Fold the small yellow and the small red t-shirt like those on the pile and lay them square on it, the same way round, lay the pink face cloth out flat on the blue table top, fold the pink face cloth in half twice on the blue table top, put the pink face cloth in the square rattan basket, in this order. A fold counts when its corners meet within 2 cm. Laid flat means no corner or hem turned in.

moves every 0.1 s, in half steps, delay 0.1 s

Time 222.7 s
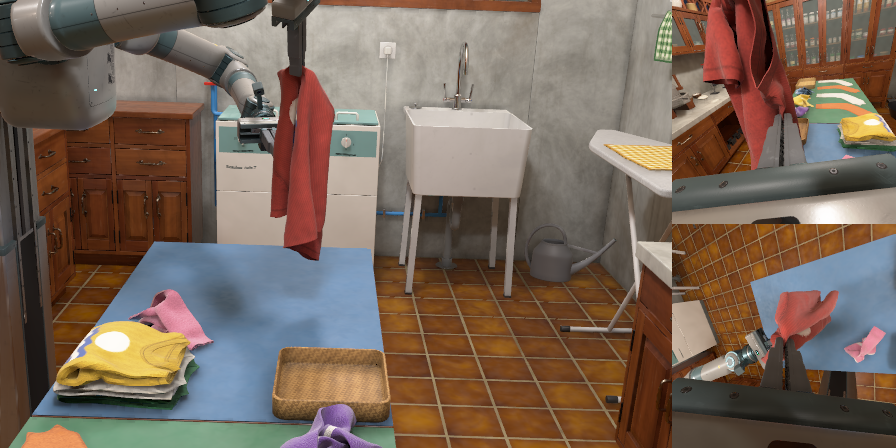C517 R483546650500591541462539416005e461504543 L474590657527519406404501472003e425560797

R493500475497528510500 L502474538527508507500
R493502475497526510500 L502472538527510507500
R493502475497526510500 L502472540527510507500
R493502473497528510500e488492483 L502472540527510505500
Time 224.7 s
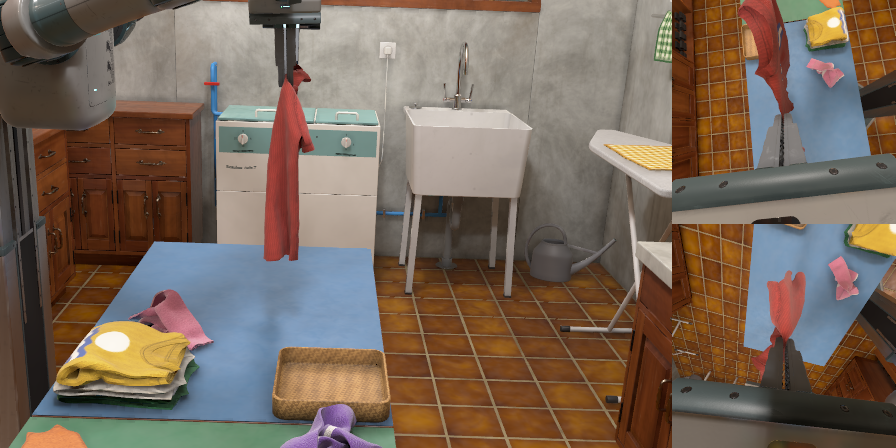C517 R479549624501595532400504491005e447497526 L478553678501592461400501498003e429453765

R497500488499514506500 L501476506514502501500e511498487
Le509502493
R498498498498504502500
R496498498
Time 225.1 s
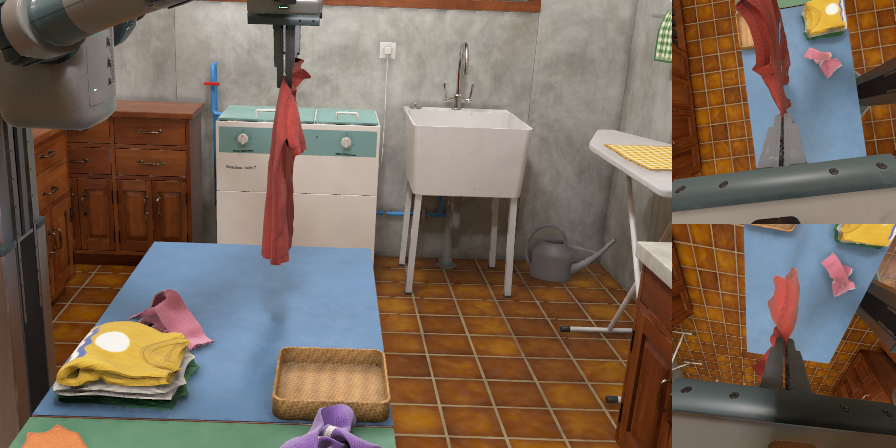C517 R479549623500595531400500499005e446497524 L478550679500595468400500499003e429451762

hold
hold
hold
hold
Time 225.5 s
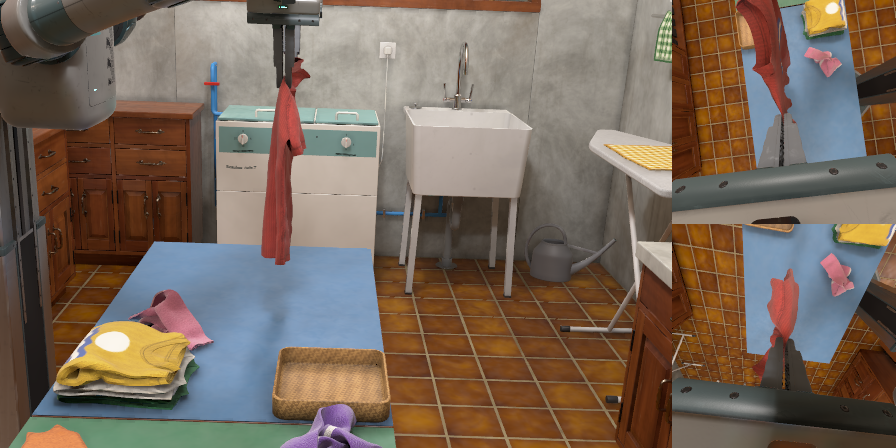C517 R478549622500595531400500500005e446497524 L478549679500595469400500499003e429451762

hold
hold
hold
hold
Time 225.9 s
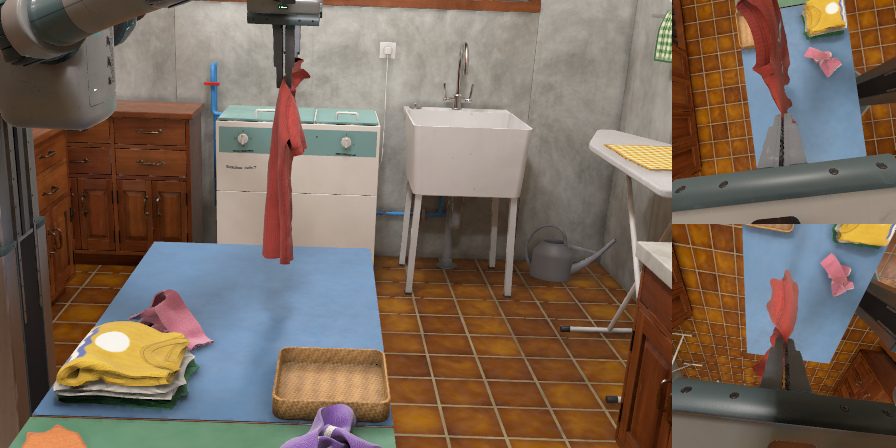C517 R478549622500595531400500500005e446497524 L478549679500595469400500499003e429451762

hold
hold
hold
hold
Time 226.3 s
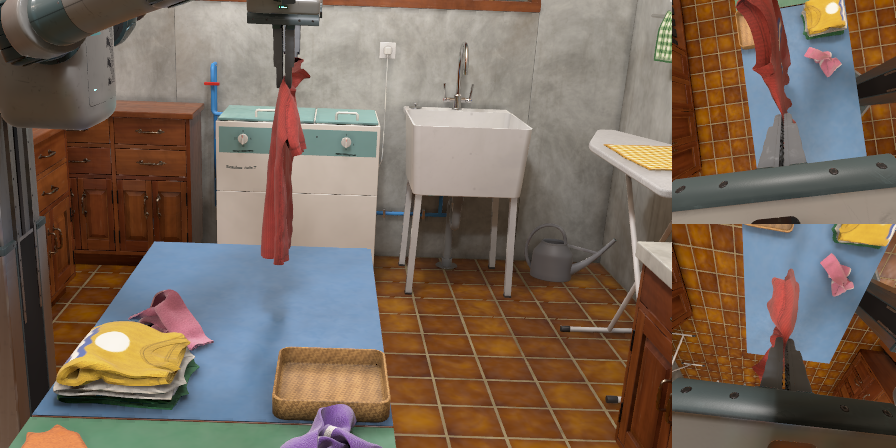C517 R478549622500595531400500500005e446497524 L478549679500595469400500499003e429451762

hold
hold
hold
hold
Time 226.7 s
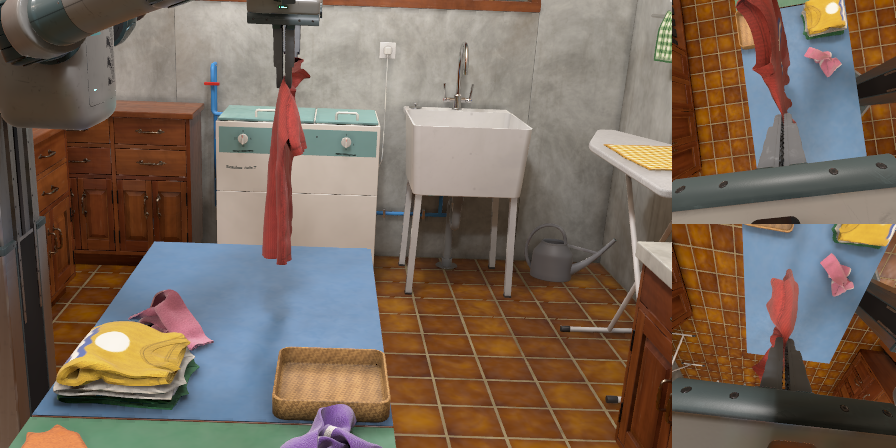C517 R478549622500595531400500500005e446497524 L478549679500595469400500499003e429451762

hold
hold
B496502500
B485505500
B471510500
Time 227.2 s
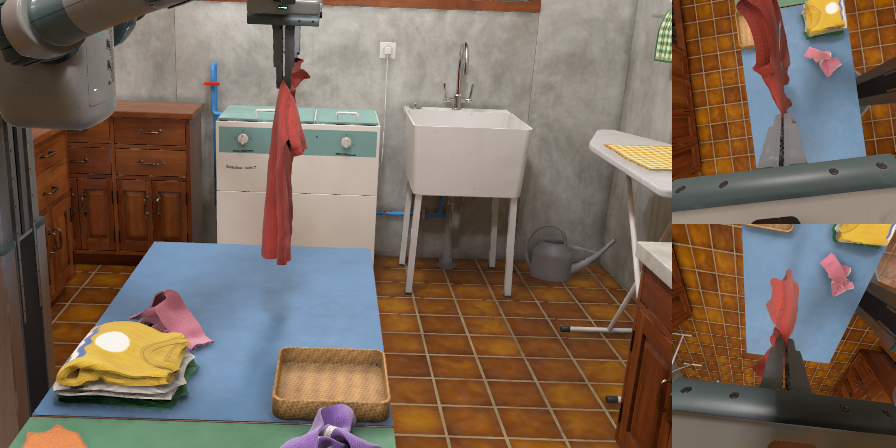C517 R478550623499595531400499500005e445497524 L478550679500595469400500499003e429451762

B458515500
B450519500
B447520500
B449519499
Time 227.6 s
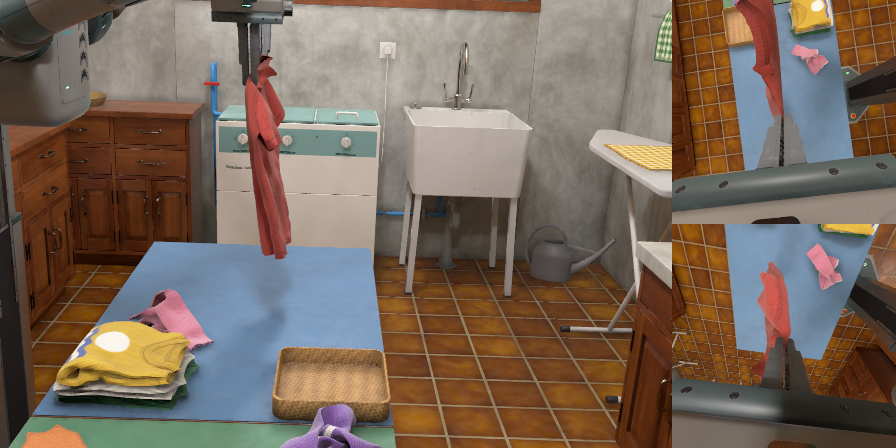C517 R461549628499595531400499500005e429496530 L461549685500595469400500499003e411451768

B455516499
B466512500
B480507500
hold
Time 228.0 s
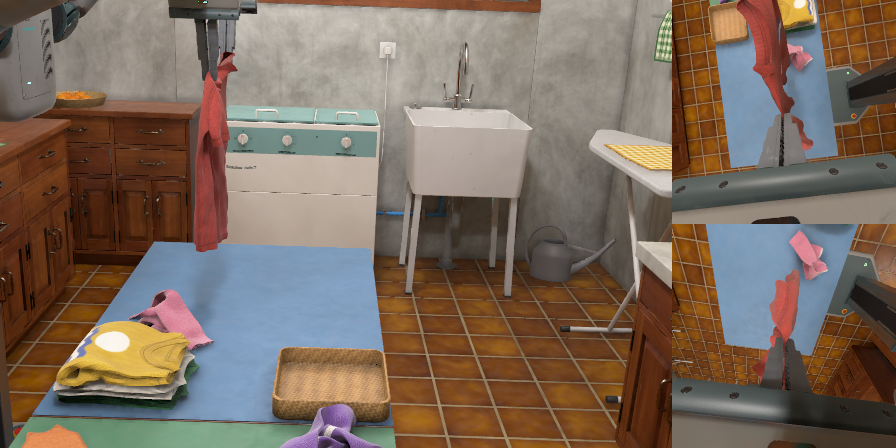C517 R440549637500595531400500500005e409497538 L440549693501595468400500499003e393452775

hold
hold
hold
hold
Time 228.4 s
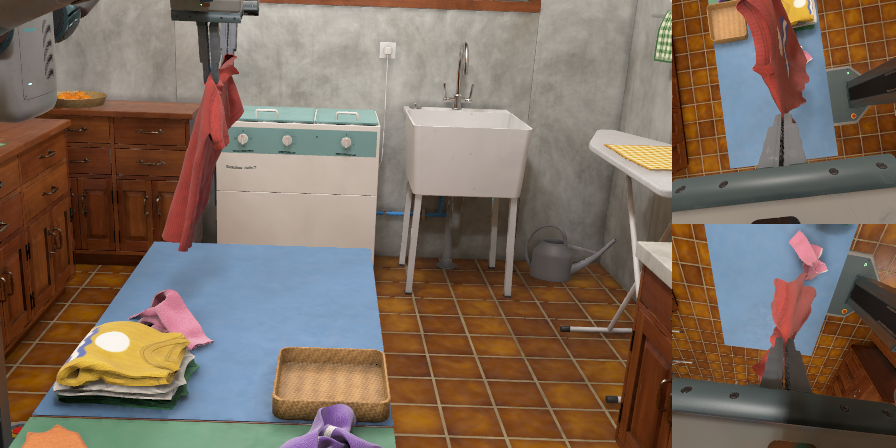C517 R442550636499595531400499500005e408497538 L442550692500595469400500500003e392452775

hold
hold
hold
hold
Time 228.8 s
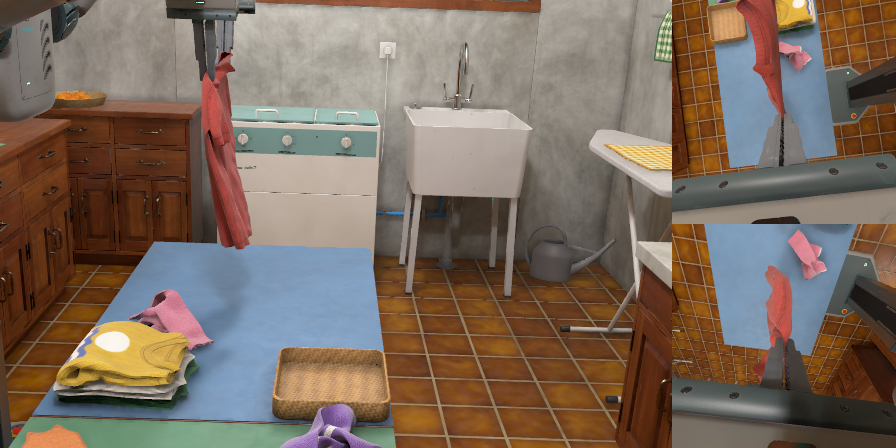C517 R440549636500595531400500500005e407497538 L439549693500595469400500500003e391451776

hold
hold
hold
hold
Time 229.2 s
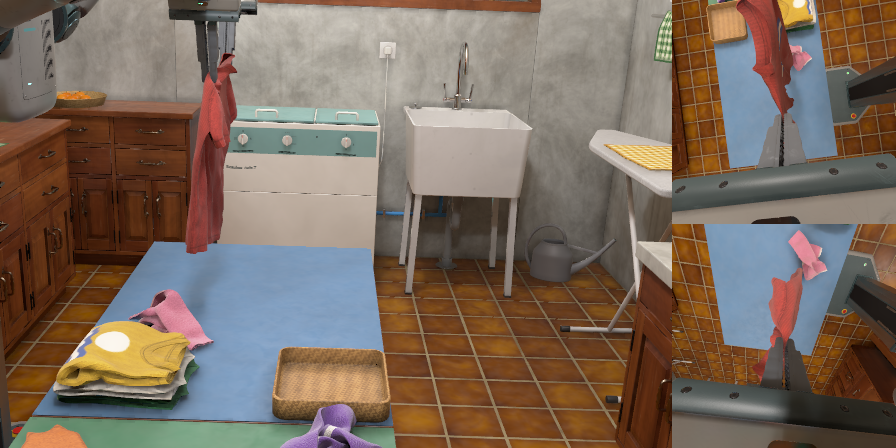C517 R440550636500595531400499500005e408497538 L440550693500595469400500500003e391451776

hold
hold
hold
hold
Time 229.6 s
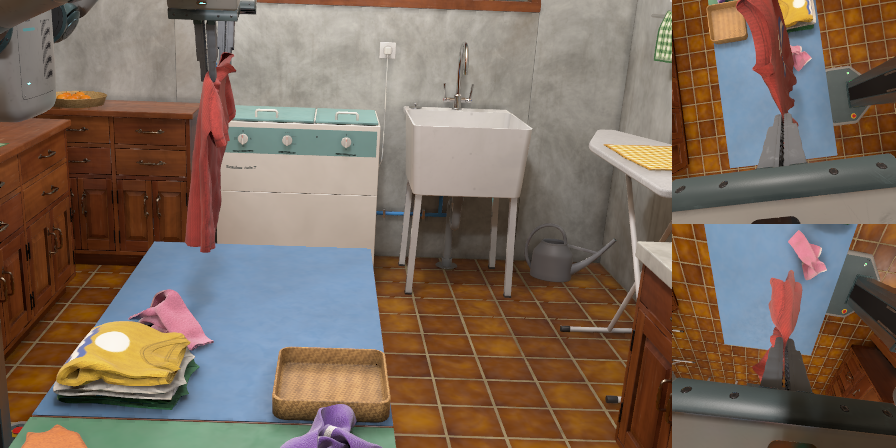C517 R440549636500595531400500500005e407497538 L440549693500595469400500500003e391451776

R496498498498504500500 L504500498502504498500
R491498495496508500500 L509500493504508496500e523514492
R487500487494518501500 L523500486505518493500e539528490
R484502480492528503500 L536500476507526489500e553542489
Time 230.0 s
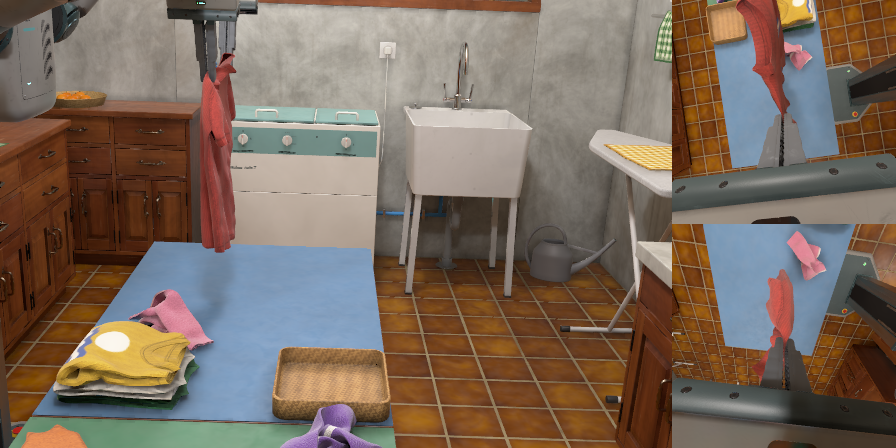C517 R440549636500595530400499503005e407496538 L441550692500595470400501502003e392452775

R479502476490536503500 L551502467507534487500e564552481
R477502472490544503500 L562502460506540483500
R475502472490546503500 L566502453504544483500
R473502475490548503500 L567502449504546481500
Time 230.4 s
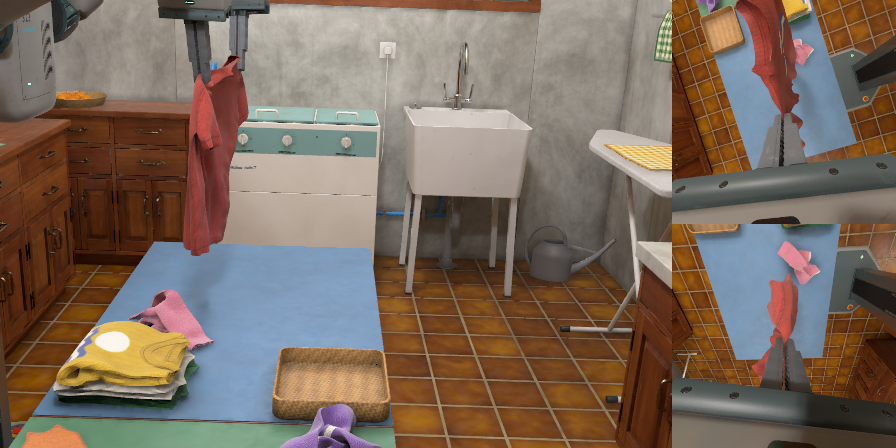C517 R437550632504597525403498522005e405494536 L449550687501596473402507520003e400458773

R474502479490550503500 L565502443504548481500
R474502481490550503500 L564504441504548481500
R476502484488550501500 L564504439502548484500
R479502488488550501500e497466514 L564504435502548484500e554534434
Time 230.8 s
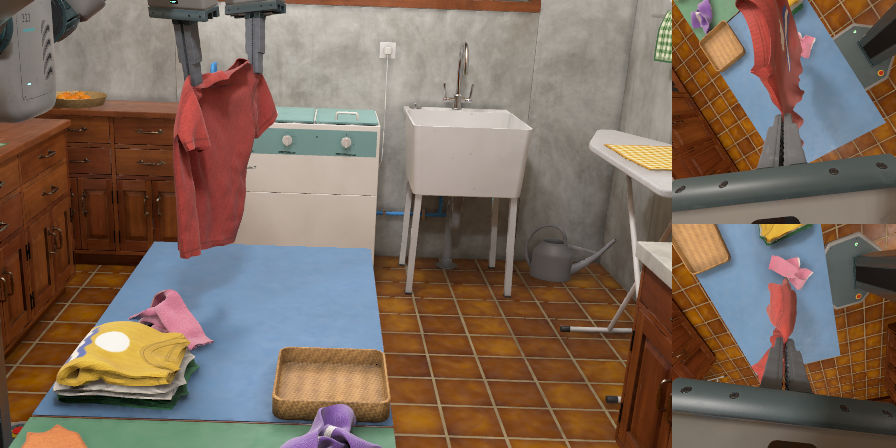C517 R434551629509598519412499548005e402491535 L460551678503597475412515545003e410463765

R481502490488550501500e502464520 L562504433502548484500
R483502494488550501500e504462524 L557502432503548486500
R483504494488548501500 L555504428501548486500
R485504495486548501500 L553504426501548486500
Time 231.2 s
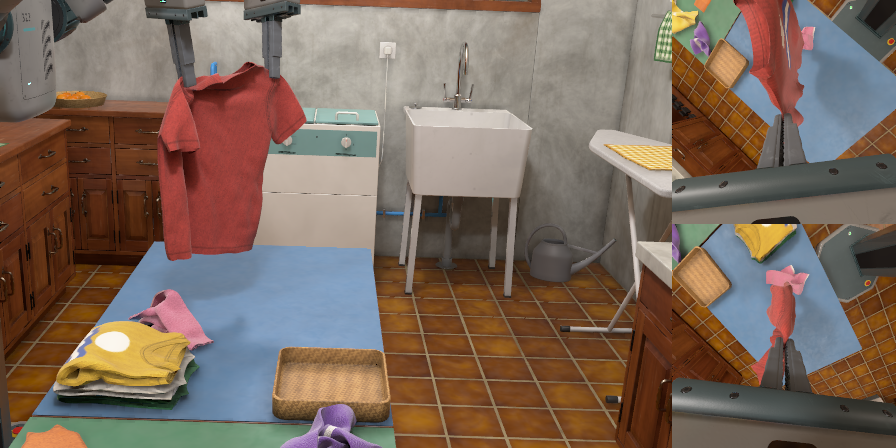C517 R431551627512599510428502570005e402485538 L470551667504597475428520566003e418468754

R488508497484548502500 L549508423499548486500
R490510497484548500500 L544512421497548486500
R490514497482548498500 L540514418497546486500
R492514497482548498500 L538516416495546488500
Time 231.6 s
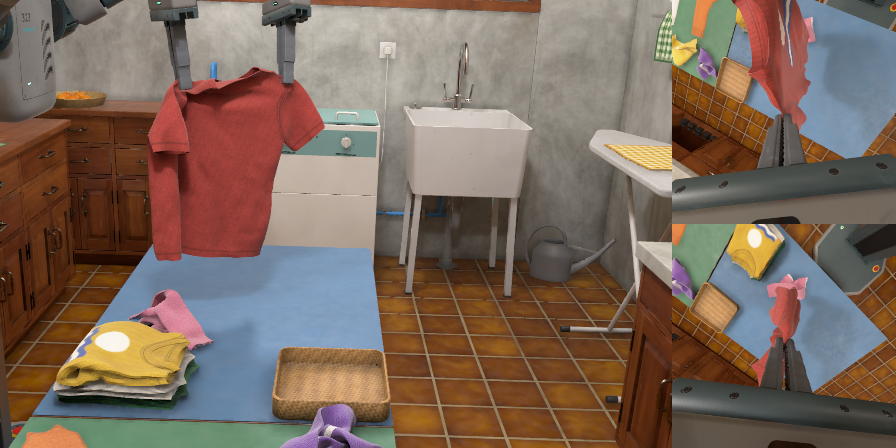C517 R430553626513599499449508586005e404480543 L478553655503596474449524582003e425476743

R494516499480548498500 L534516414495546488500e532556414
R498518498480548500500 L529518413493546491500e529558411
R500518500480546500500 L527518411493546491500
R502516500480546500500 L523518413493546493500
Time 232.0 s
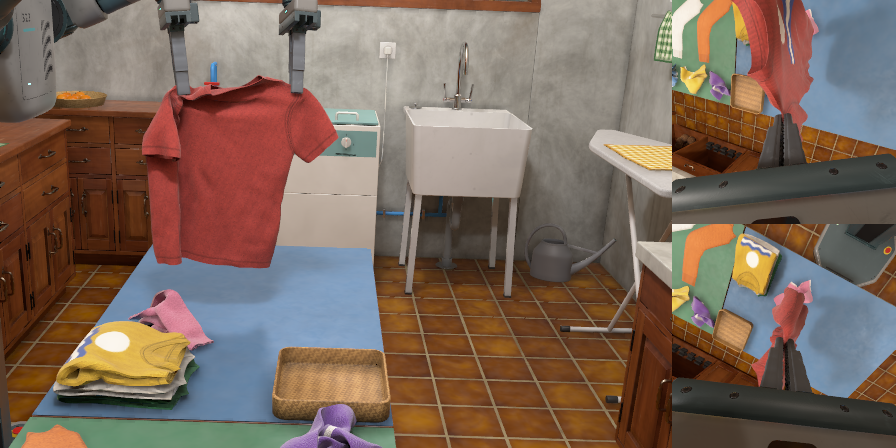C517 R429556625512598485473518595005e408476552 L483556641501596470472529592003e430484730

R504514502482542500500 L520516422493542495500
R504512502484534500500e522486554 L513514434495534494500
R502508502486526499500e519490544 L509508453500526496500
R500504502488518499500e514492537 L505504469502518496500
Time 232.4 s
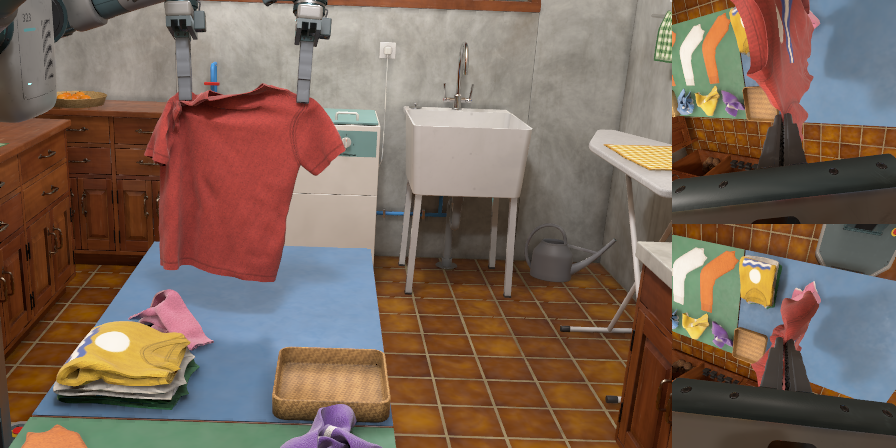C517 R431559625507596474494527596005e412473561 L487559629496595468494532595003e432493716

L500500484
R496500504
hold
hold
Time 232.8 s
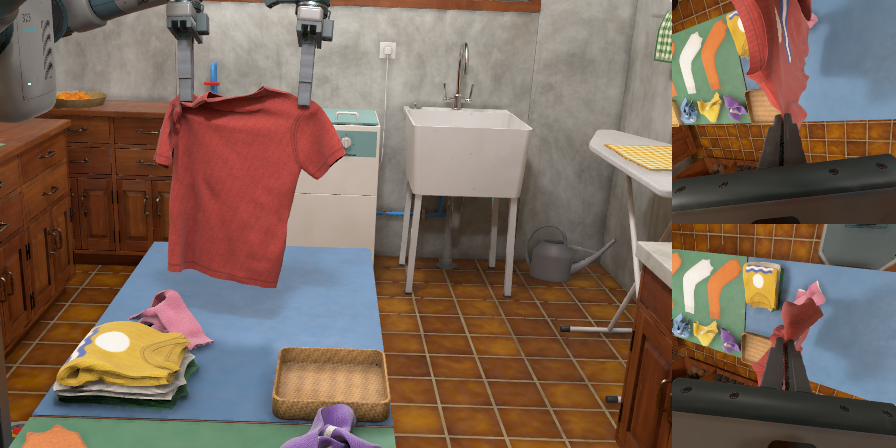C517 R431559625506595469500531595005e414471566 L488559625495595469500531595003e432495709

R496498502
hold
hold
L496498502
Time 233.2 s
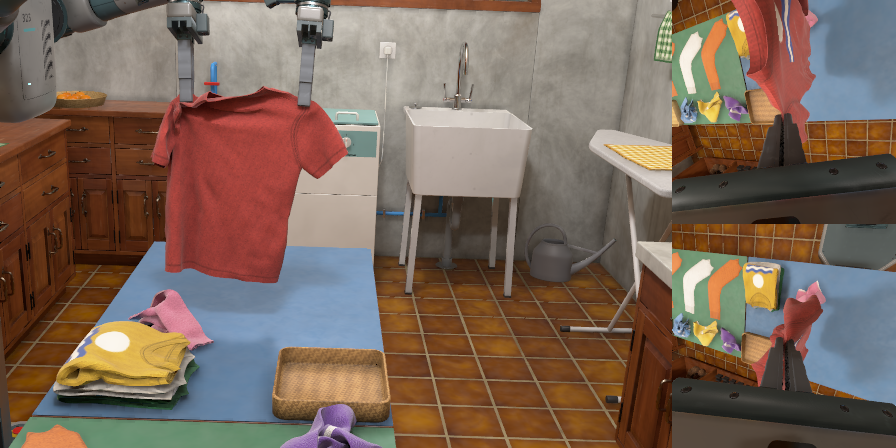C517 R431559625506595469500531595005e414471566 L488559625495595469500531595003e432495709

hold
hold
hold
hold
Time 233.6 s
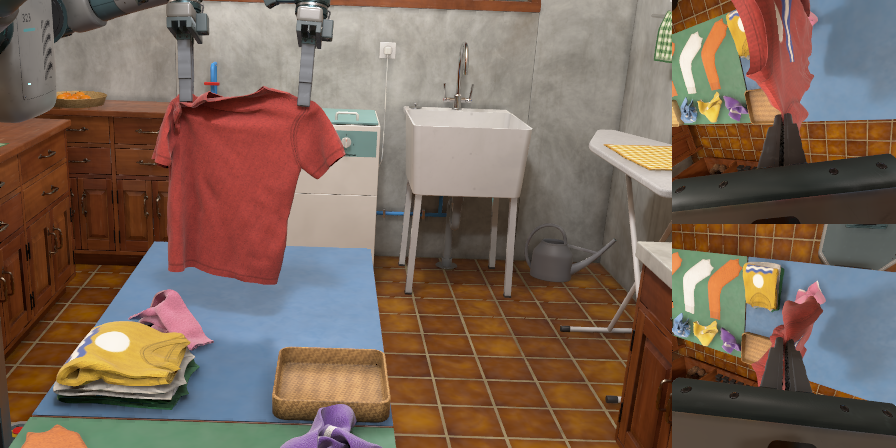C517 R431559625506595469500531595005e414471566 L487559625495595469500531595003e432495709

hold
hold
hold
hold
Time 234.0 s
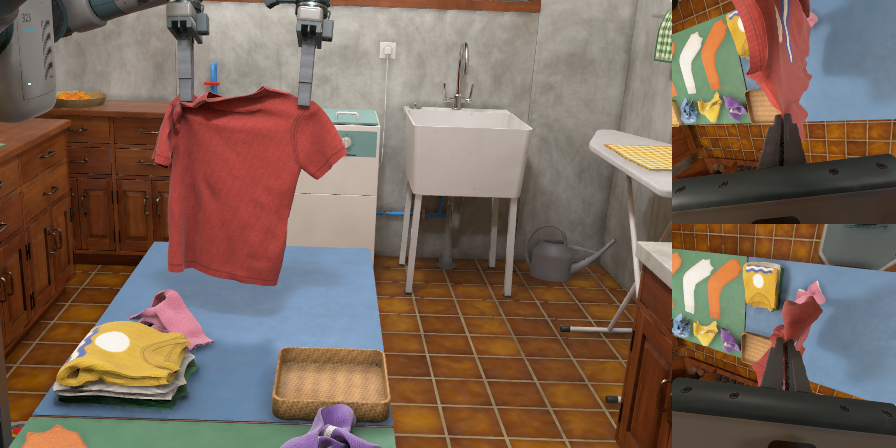C517 R431559625506595469500531595005e414471566 L488559625495595469500531595003e432495709

hold
hold
hold
hold
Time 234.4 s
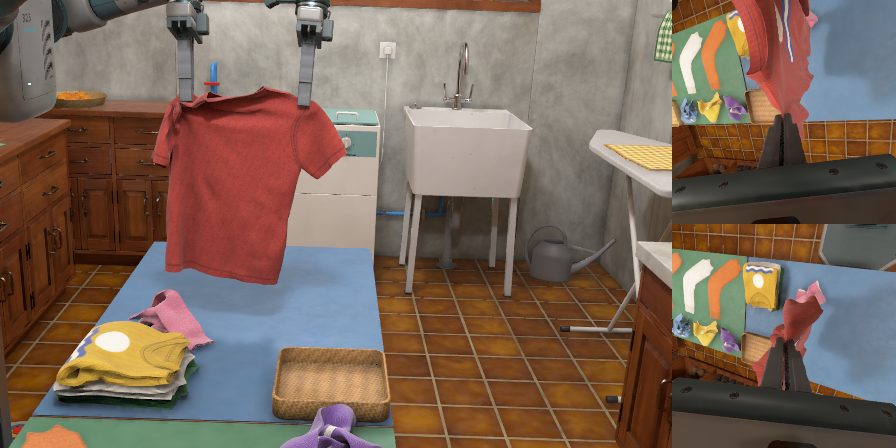C517 R431559625506595469500531595005e414471566 L487559625495595469500531595003e432495709

hold
hold
hold
hold
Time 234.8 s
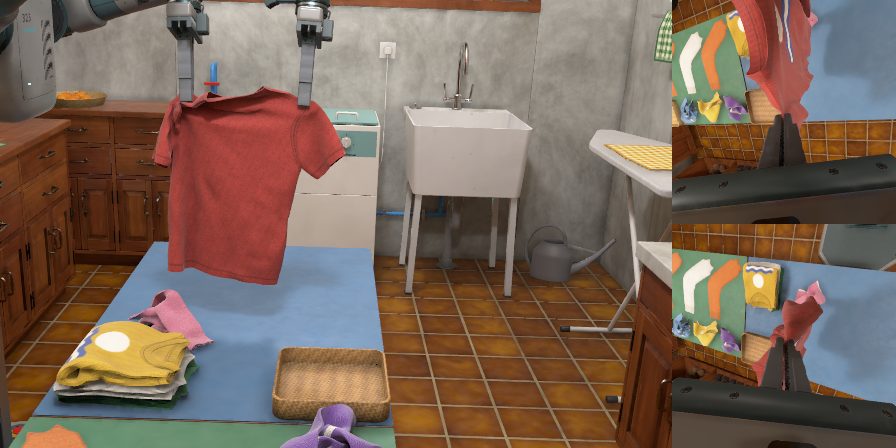C517 R431559625506595469500531595005e414471566 L488559625495595469500531595003e432495709

hold
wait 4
R497504508 L499504508
R495512515 L497512514
R497528526 L499528528
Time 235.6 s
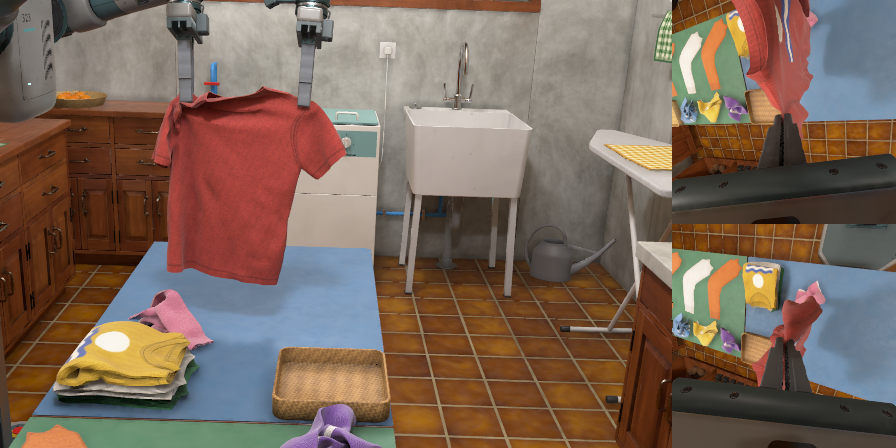C517 R431560625506595469500531595005e414472566 L488560625495595469500531595003e432495709

R496544541 L498544540
R497560555 L499558554
R496570565 L498570564
R497574571 L497574573
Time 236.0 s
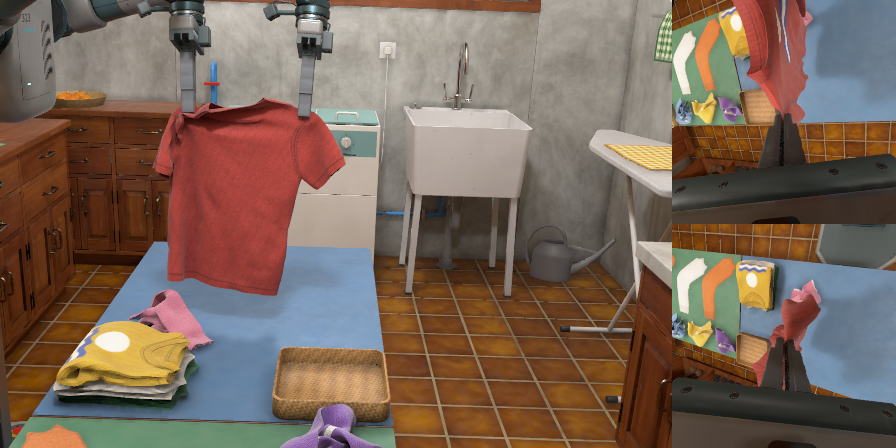C517 R431567631506595469500531595005e418474571 L488567631495595469500531595003e434498715

R495576575 L495576575e511532567
R496574577 L496574577e508528563
R494574579 L496572577e506532564
R494572579 L496572579
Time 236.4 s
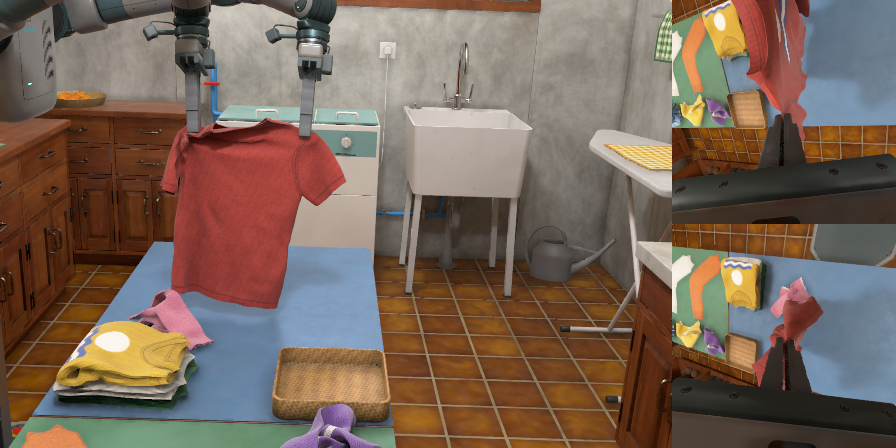C517 R431579642506595469500531595005e425481584 L488579643495595469500531595003e435502726

R494572579502500500500 L496572579502500500500
R496572581 L496572581
R496574581 L496572579
R496574579e521554586 L496572579
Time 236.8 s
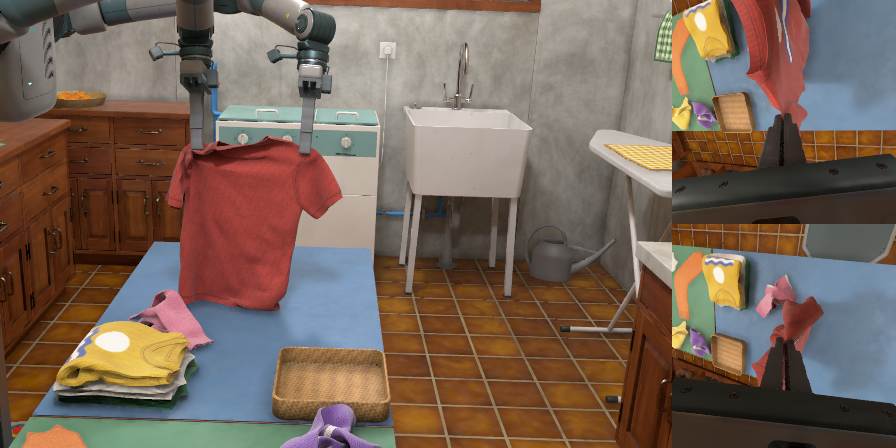C517 R431590654505595469500531595005e430489597 L487590655495595470500530595003e436507737

R496572579e518558581 L496572579
R494572579e514560581 L498572579
R494572579502500500500e512564577 L498572577
R496574579e508564578 L497570575
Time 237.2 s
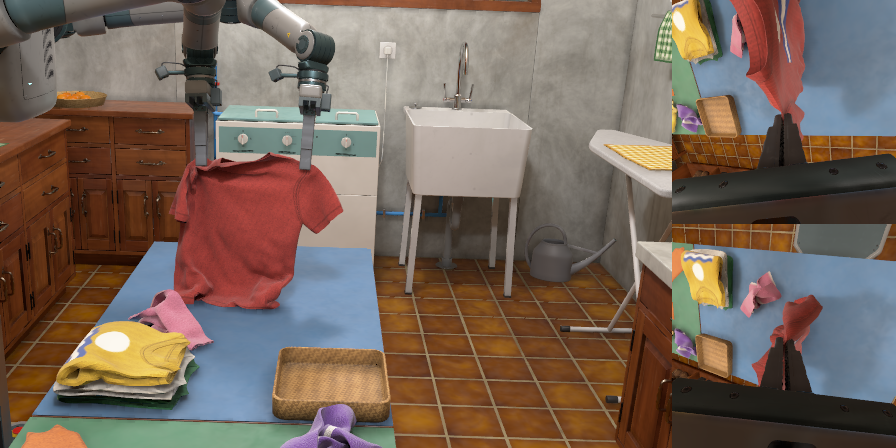C517 R431602667505595469500531595005e433497611 L487602667495595470500530595003e435513747

R496574579 L498572577
R496574577 L498570577502500498500
R496572577 L496572577e494542537
R496572577 L495570575
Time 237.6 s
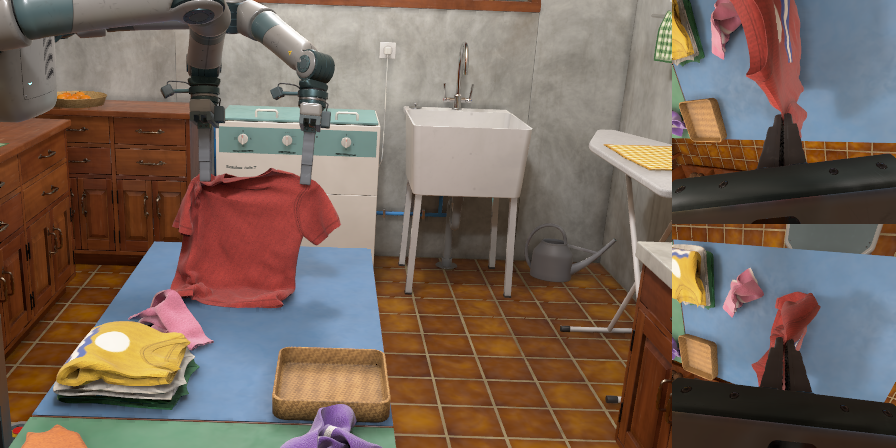C517 R431613679505595469500531595005e434507624 L487613679495595470500530595003e434519755

R493570575504500500500 L497568573
R495564567 L496562565502500500500
R496554557 L497550555
R496540543 L498538538
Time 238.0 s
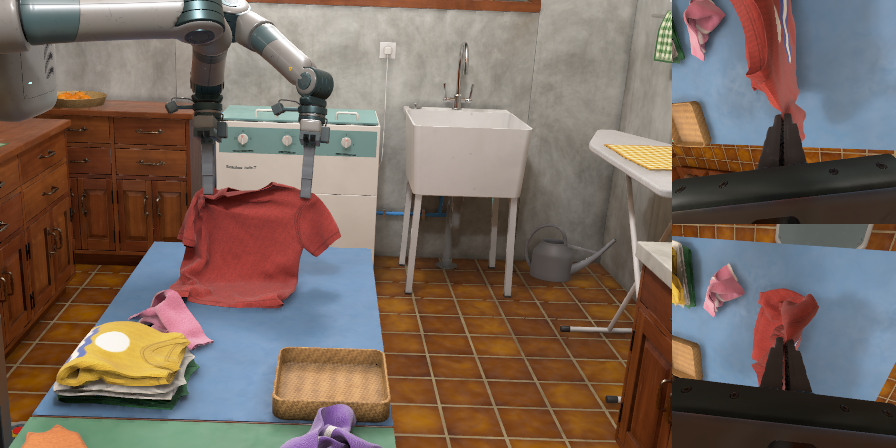C517 R431624690505595470500530595005e433517635 L487624691495595470500530595003e432525762

R495526529e496544521 L499524526
R496514517
L499504506
hold
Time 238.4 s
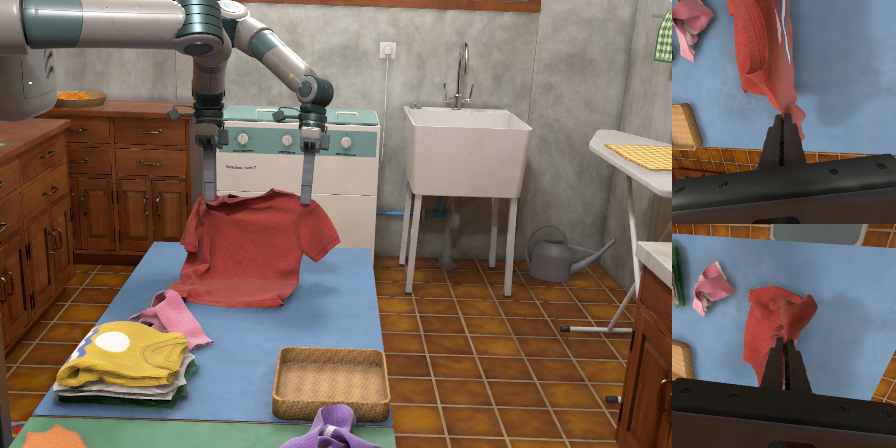C517 R430628695505595470500530595005e432523640 L487628695495595471500529596003e431528765

hold
L498498498
hold
hold
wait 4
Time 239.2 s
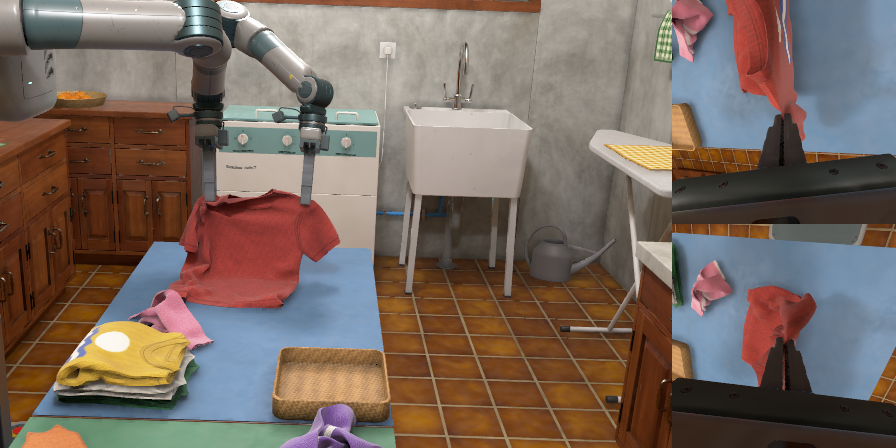C517 R430629695506595471500529596005e432524640 L487629695495595471500529596003e431528765

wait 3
R498496498 L498496498
Re502506498 Le502504496
Re502508496 Le502510498
Re501512494 Le500514500
Re501514494 L498496498e500520502
Re501516492 Le500522502
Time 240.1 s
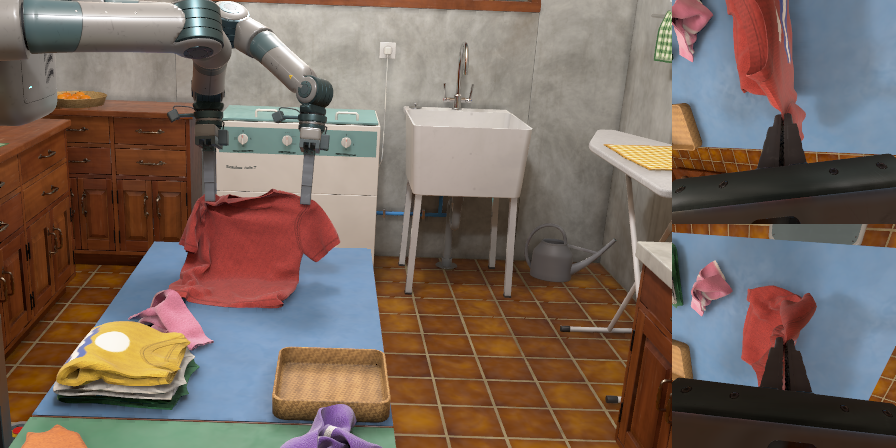C517 R430629695506595471500529596005e432525640 L487629695495595471500529596003e431529765

Re501520492 Le498524502
Re501522492 L498496498e498526502
Re501520492 Le498526502
R496498496e501518494 Le498524500
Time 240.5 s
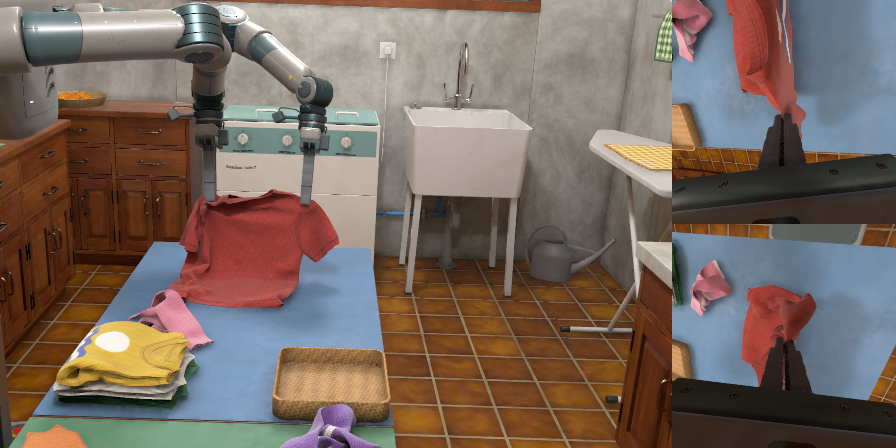C517 R430629695506595471500529596005e432527639 L487629695495595471500529596003e430531766

Re500514496 L498498498e500518498
hold
hold
hold
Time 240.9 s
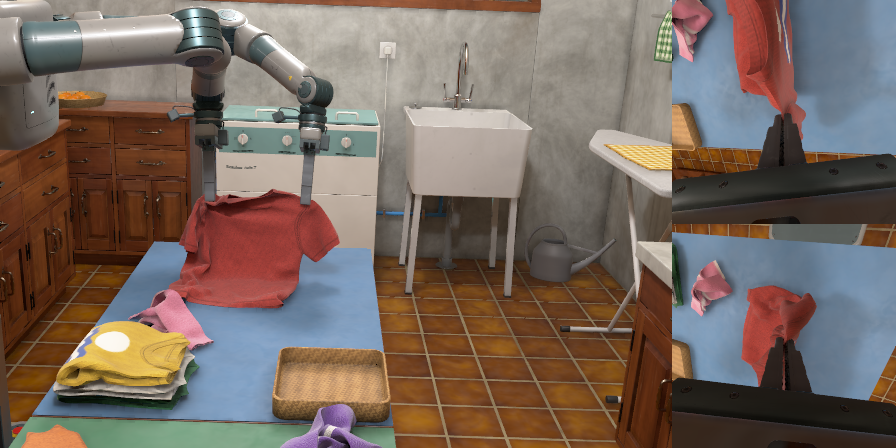C517 R430629695506595471500529596005e432528638 L487629695495595471500529596003e430534767

hold
R498500498
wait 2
R498498496
R497498494 L498498496 B500501500
R497498492 L497498492 B500502500
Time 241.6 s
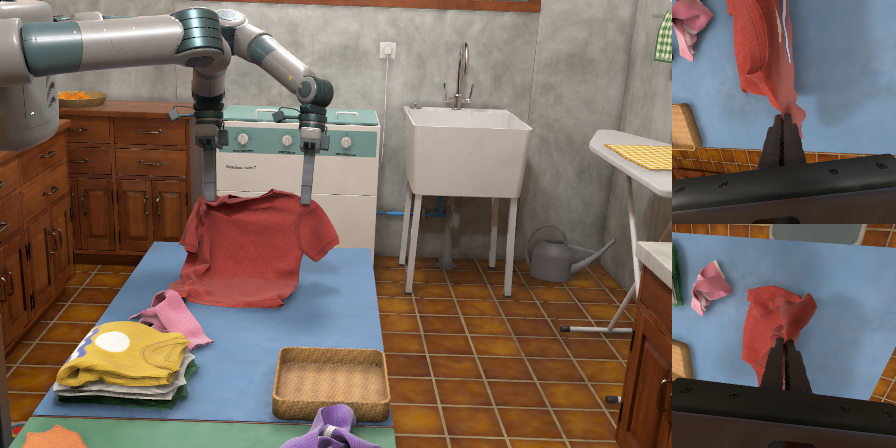C517 R430629695506595471500529596005e432529638 L487629695495595471500529596003e430534767

R497498490 L499498490 B500503500
R497498488 L499498488 B500504500
R497498486 L499498486 B500506500
R496498482 L498498482 B500507500
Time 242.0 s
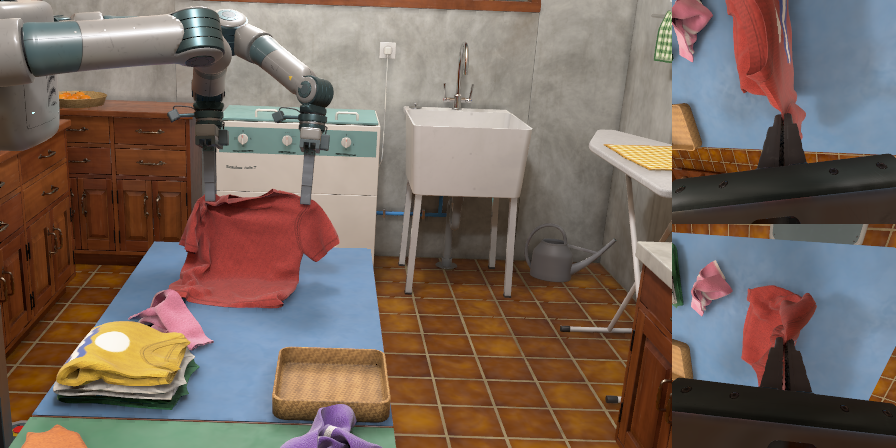C517 R431629695506595471500529596005e432528638 L487629695495595471500529596003e430534767

R496498480 L498498480 B500507500
R498498478 L500498478 B500507500
R497498474 L499496474 B500508501
R497498472 L499496472 B500510501
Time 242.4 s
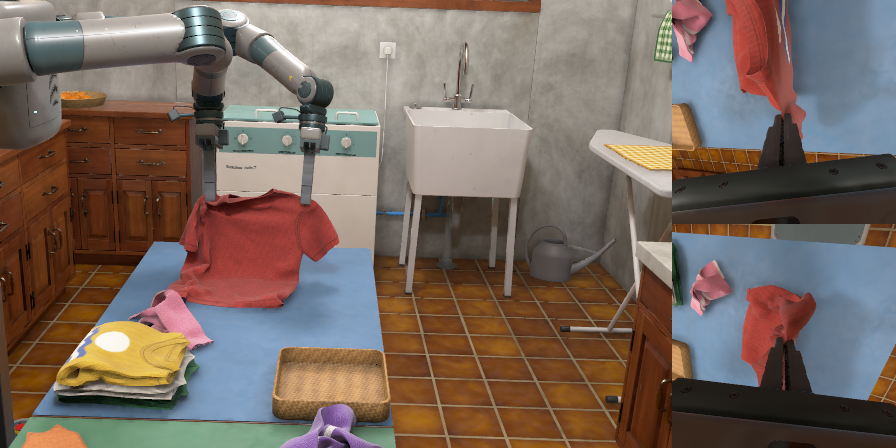C517 R431629696506595471500529596005e433528639 L487629696495595471500529596003e431534769

R497498470 L499498472 B500511500
R497498470 L499498470 B500511500
R497498466 L499498466 B499512500
R496498462 L498496462 B499513500
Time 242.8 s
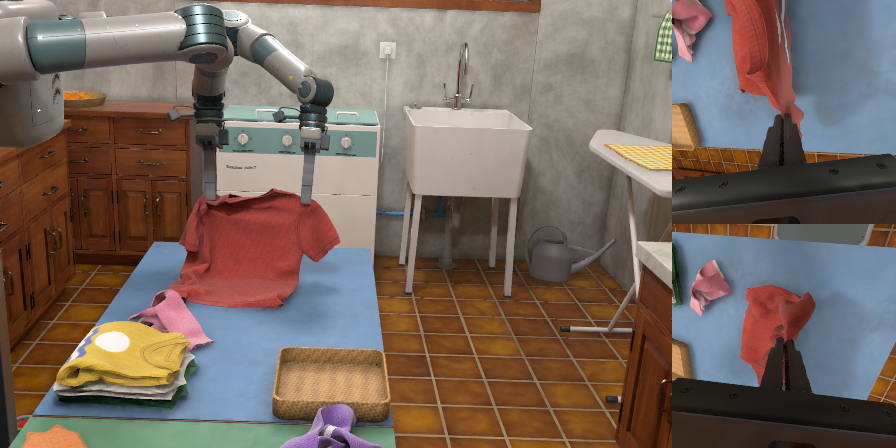C517 R431629696506595471500529596005e434527640 L487629697495595471499529596003e432534770

R496498462 L498496462 B500513500
R498498460 L500498462 B500513501
R498500460 L500500460 B500514501
R498498458 L500498458 B500515500
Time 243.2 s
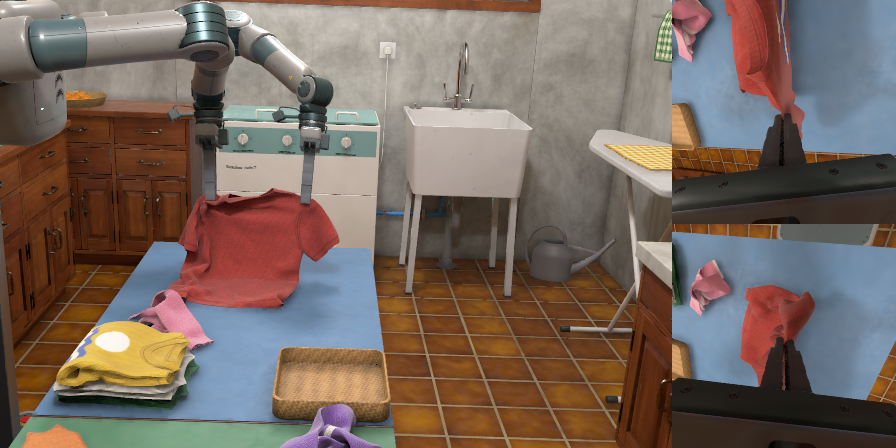C517 R430629696506595471500529596005e434526641 L487629697495595471499529596003e433534772

R496498456 L498496456 B500516500
R495498454 L497496454 B499516500
R497498454 L499498454 B500516500
R497498452 L499498452e511502453 B500516501
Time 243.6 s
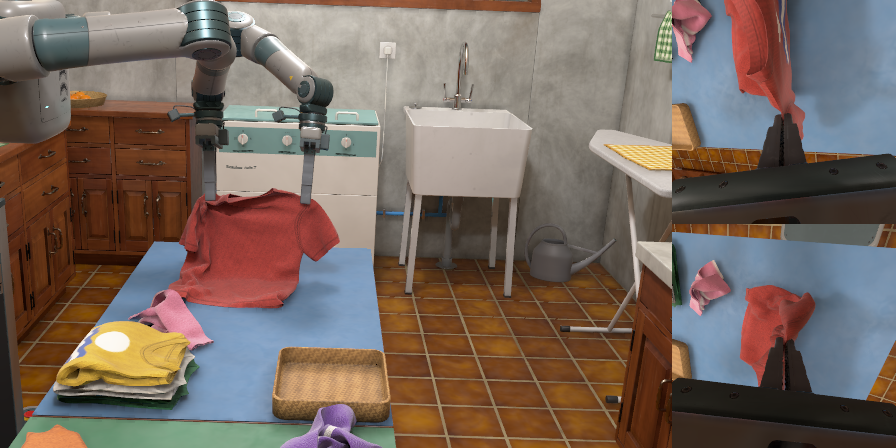C517 R430629697506595471500529596005e435525641 L487629697495595471499529596003e434535774

R499498452 L501498450e511504451 B500517501
R499498450 L499498452 B499517500
R497498452 L497496452 B500517500
R497498450 L497496452 B500517501
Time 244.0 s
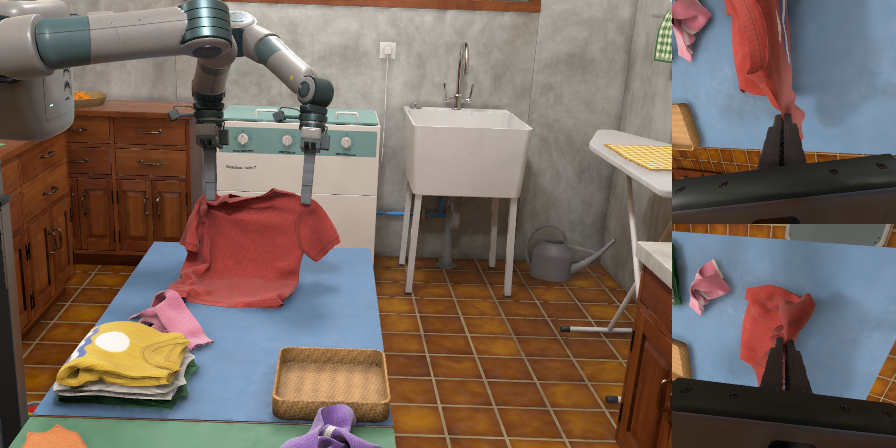C517 R431629697506595471500529596005e436524642 L487629697495595471499529596003e435535775

R497498450 L499498450 B500518501
R497498450 L499500450 B499518500
R497498452 L499498450 B499517500
R495498452 L499498452 B500517500
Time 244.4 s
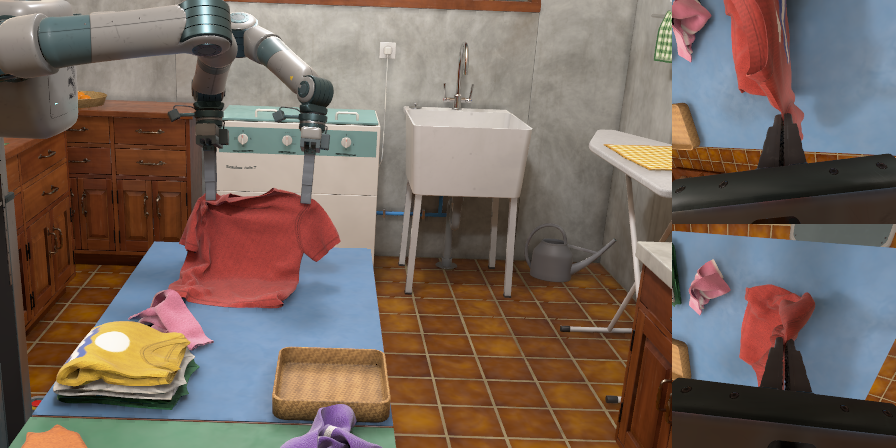C517 R431629697506596471499529596005e436523643 L487629697495595471499529596003e436536777

R497498450e498494458 L499496450 B500517500
R499500452e498494456 L499498452 B500517500
R497498454e496492460 L499498454 B500516501
R495498454 L500498456 B500516501
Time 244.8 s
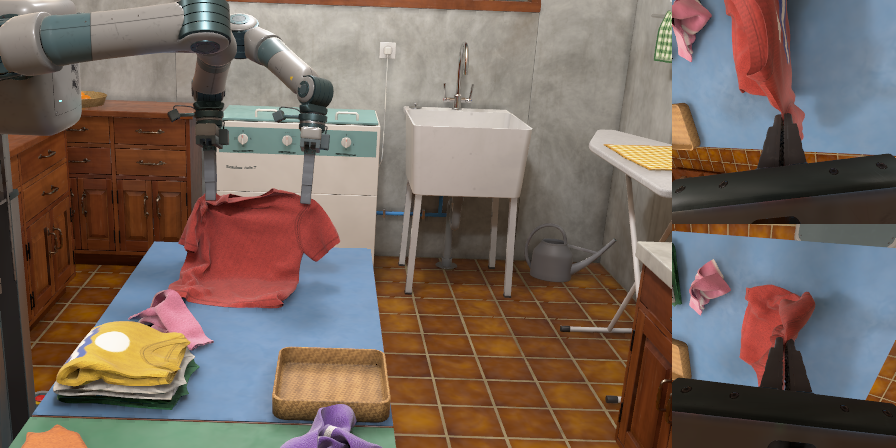C517 R431629697506596471499529596005e435522643 L487629697495596471499529596003e437537777

R497498454 L500498456 B499516501
R498498456 L500496456 B499515500
R498498458 L498496458 B500515500
R496498460 L498498460 B500514500
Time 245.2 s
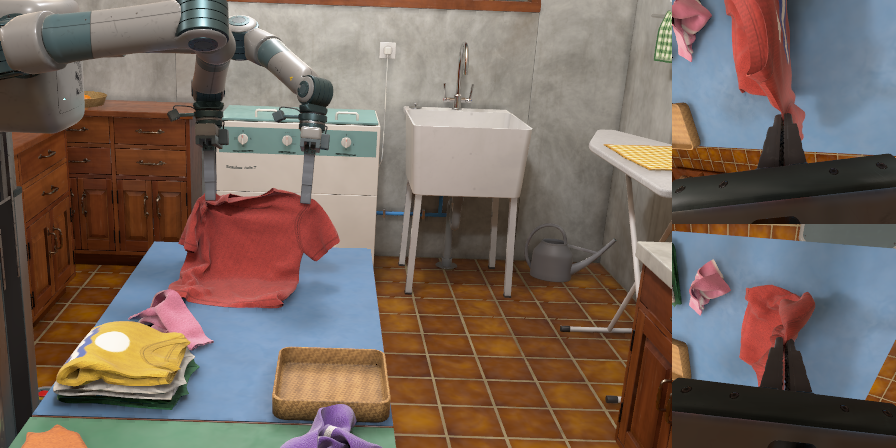C517 R430629697506596471499529596005e434521644 L487629697495595471499529596003e436538778

R498498462 L498500462 B500514500
R496498464 L498500464 B500513500
R496498464 L498496464 B500512500
R497498466 L499498466 B500512501
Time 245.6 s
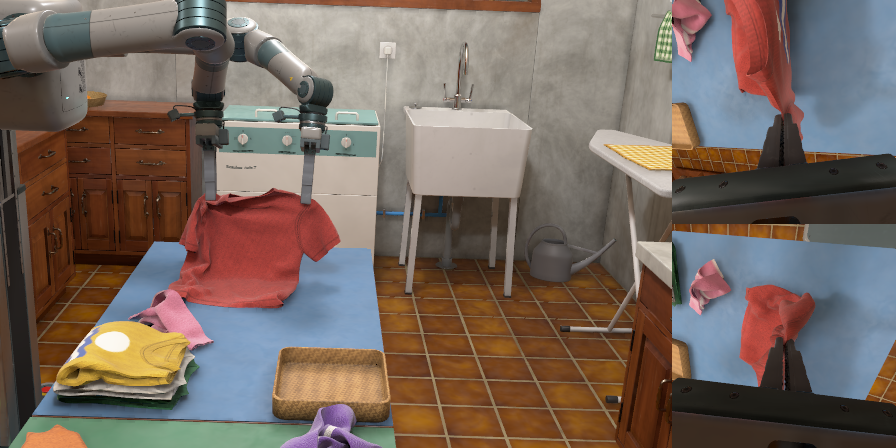C517 R431629697506596471499529596005e433520644 L487629697495596471499529596003e436539778

R497498468 L499496468 B500511501
R497498472 L499498472500502498500 B500510500
R497498474 L499498474 B500509500
R497498474 L498498476 B500509500
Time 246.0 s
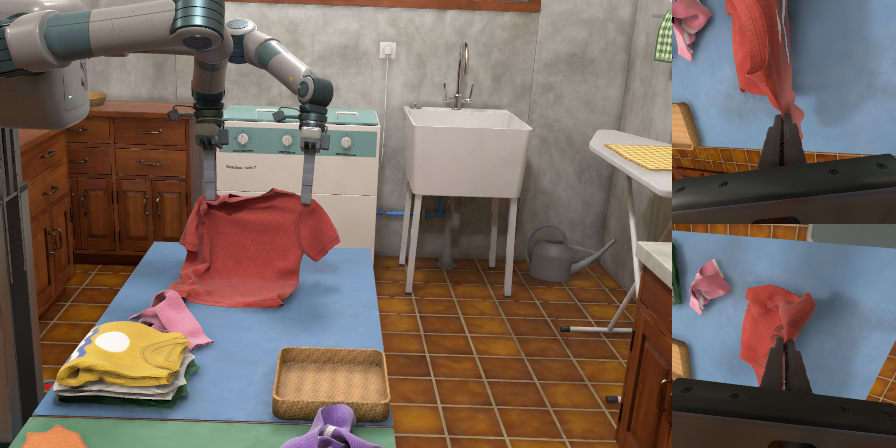C517 R431629697506596471499529596005e432520644 L487629697495595471499529596003e436540778

R498498478 L498498478 B499508500
R496498480 L498496482 B499507500
R496498484 L498496484 B500506500
R497498486 L499496486 B500505500
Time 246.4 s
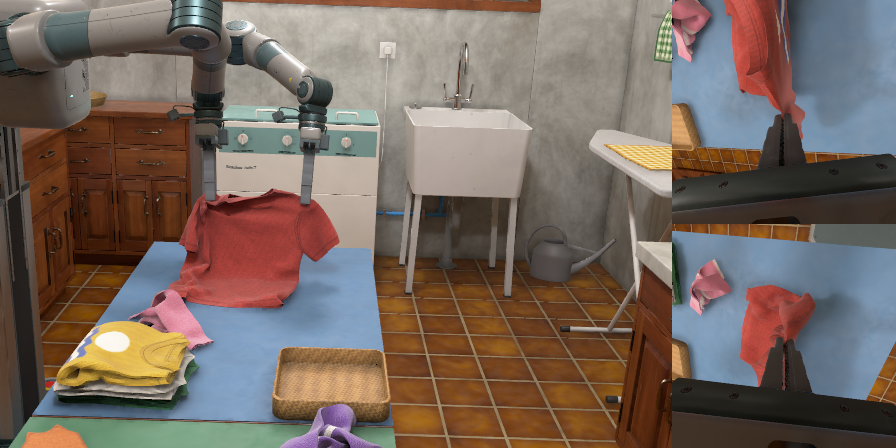C517 R430629696506596471499529596005e431520644 L487629697495596471500529596003e435541778

R499500488 L499498488 B500504500
L499498492
R495498494e499496494 B500502500
R496498496e500498498 L498498498
